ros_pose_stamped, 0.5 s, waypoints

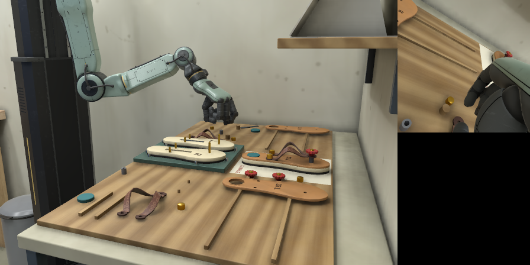R 497 267 64, 4 1 -100, 100 5 4, 16, tips 22 32 129, 23 81 131, 8 53 90, -13 48 80. Base. Camera 1212 -689 343, -63 74 -25, 76 65 0
pose: {position: {x: 0.4967, y: 0.2666, z: 0.0638}, orientation: {x: 0.687, y: 0.726, z: 0.018, w: 0.008}}
gripper: {position: 0.0162}
thumb: {thumb_x: 0.0223, thumb_y: 0.0316, thumb_z: 0.1287}
index: {index_x: 0.0231, index_y: 0.0811, index_z: 0.1306}
middle: {middle_x: 0.0083, middle_y: 0.0525, middle_z: 0.0897}
ring: {ring_x: -0.0133, ring_y: 0.0482, ring_z: 0.0799}
base: {forward: 0.0000, left: 0.0000, turn_left: 0.000}

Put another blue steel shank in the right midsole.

pose: {position: {x: 0.4917, y: 0.3345, z: 0.0628}, orientation: {x: 0.449, y: 0.894, z: 0.011, w: 0.009}}
gripper: {position: 0.0164}
thumb: {thumb_x: 0.0224, thumb_y: 0.0320, thumb_z: 0.1286}
index: {index_x: 0.0233, index_y: 0.0812, index_z: 0.1305}
middle: {middle_x: 0.0083, middle_y: 0.0527, middle_z: 0.0890}
ring: {ring_x: -0.0133, ring_y: 0.0483, ring_z: 0.0800}
